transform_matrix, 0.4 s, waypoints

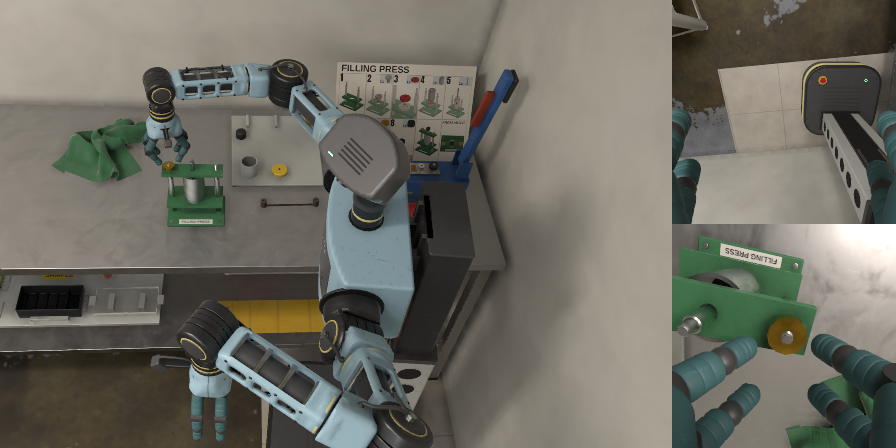R 522 -386 208, 0 0 -100, 95 31 0, 33, tips 18 -24 131, 19 25 131, -19 24 131, -19 -24 131. L 303 342 390, 0 0 -100, -1 -100 0, 112, tips 19 66 131, 19 -66 131, -19 -66 131, -19 66 131. Base. Camera 203 808 1450, -7 -63 -78, -99 -1 10
right matrix: -0.309 0.951 0.001 0.522 0.951 0.309 0.004 -0.386 0.004 0.003 -1.000 0.208; gripper: 0.033; thumb: 0.018 -0.024 0.131; index: 0.019 0.025 0.131; middle: -0.019 0.024 0.131; ring: -0.019 -0.024 0.131
left matrix: 1.000 -0.006 -0.002 0.303 -0.006 -1.000 -0.003 0.342 -0.002 0.003 -1.000 0.390; gripper: 0.112; thumb: 0.019 0.066 0.131; index: 0.019 -0.066 0.131; middle: -0.019 -0.066 0.131; ring: -0.019 0.066 0.131
base: 0.000 0.000 0.000

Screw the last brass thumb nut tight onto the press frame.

right matrix: -0.328 0.945 -0.006 0.470 0.945 0.328 0.006 -0.439 0.007 -0.004 -1.000 0.226; gripper: 0.022; thumb: 0.019 -0.020 0.131; index: 0.019 0.017 0.130; middle: -0.019 0.018 0.130; ring: -0.019 -0.017 0.130
left matrix: 1.000 -0.006 -0.001 0.303 -0.006 -1.000 -0.003 0.342 -0.001 0.003 -1.000 0.391
